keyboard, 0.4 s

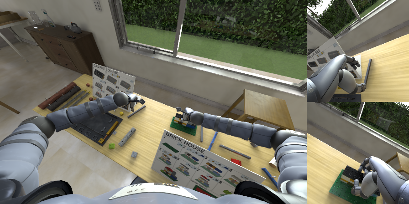R 209 682 399, -25 97 7, 38 3 92, 16, tips 17 25 106, 17 68 106, 6 45 62, -10 43 56, -22 42 51. L -131 597 439, 0 100 0, -11 1 -99, 54, tips 15 -12 124, 24 -81 126, 6 -81 125, -10 -40 66, -21 -39 60. Base. Head 0 52. Camera 766, 0 78 62, 100 0 0

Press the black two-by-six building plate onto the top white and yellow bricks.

R> r6 z2 thumb 0 -8 2 index -1 9 3
